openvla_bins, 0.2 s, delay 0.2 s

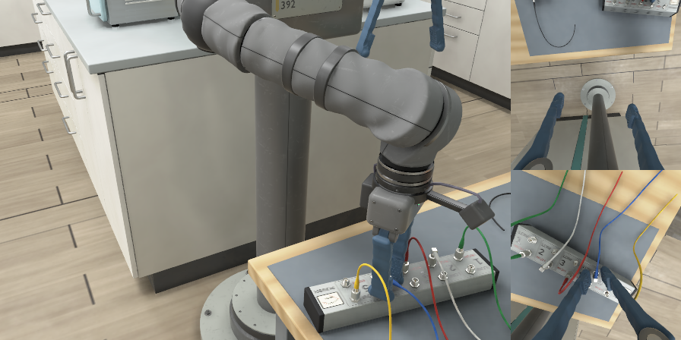R 177 150 698, 1 86 52, -55 44 -71, 20. L 253 -216 901, 1 86 52, -98 11 -17, 124. Camera 546, -1 -86 -52

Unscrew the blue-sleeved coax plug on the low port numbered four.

128 128 128 129 198 170 42 128 128 128 128 128 128 255
